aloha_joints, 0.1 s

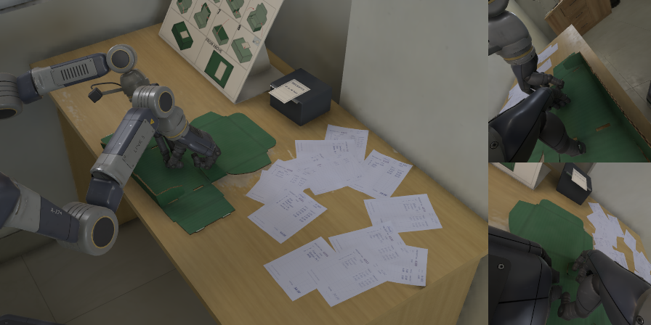R joints -12 44 -22 65 -4 -87 45, 586 -22 15, -16 4 -99, 96 -24 -17, 29, tips 16 16 107, 16 77 108, 6 44 75, -10 40 66, -22 39 60. L joints 24 46 -49 69 65 -80 -58, 541 73 16, 1 -1 -100, -18 98 -1, 84, tips 15 3 124, 21 -97 125, 4 -97 125, -12 -97 122, -28 -97 106. Torso joints 493. Base. Camera 64 -1042 1060, 41 62 -67, 84 -55 0
[0.413, 0.810, -0.847, 1.201, 1.133, -1.397, -1.004, 0.88, 0.015, 0.003, 0.124, 0.021, -0.097, 0.125, 0.004, -0.097, 0.125, -0.012, -0.097, 0.122, -0.028, -0.097, 0.106, -0.208, 0.770, -0.391, 1.140, -0.064, -1.522, 0.779, 0.31, 0.016, 0.016, 0.107, 0.016, 0.077, 0.108, 0.006, 0.044, 0.075, -0.010, 0.040, 0.066, -0.022, 0.039, 0.060, 0.493, 0.000, 0.000, 0.000]

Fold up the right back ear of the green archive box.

[0.401, 0.813, -0.860, 1.180, 1.120, -1.404, -1.000, 0.89, 0.015, 0.003, 0.124, 0.021, -0.097, 0.125, 0.005, -0.098, 0.127, -0.012, -0.097, 0.122, -0.028, -0.097, 0.106, -0.202, 0.800, -0.381, 1.175, -0.054, -1.583, 0.756, 0.31, 0.016, 0.016, 0.107, 0.016, 0.077, 0.108, 0.006, 0.044, 0.075, -0.010, 0.040, 0.067, -0.021, 0.040, 0.059, 0.493, 0.000, 0.000, 0.001]
